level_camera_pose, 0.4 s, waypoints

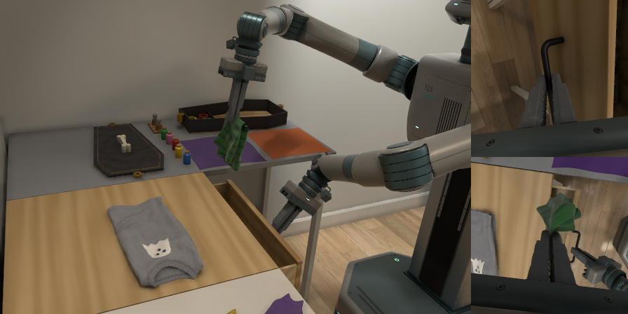R 16 438 1221, -16 99 -7, 90 17 39, 3. L 151 763 1109, -57 78 -25, -71 -62 -32, 10. Base. Camera 1423, 2 42 91, 100 -6 0
R504610555484599493590517539003 L538691527443578475429438468010 B500500500

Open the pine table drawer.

R504609555484599493590517539000 L556691535444579475428439468000
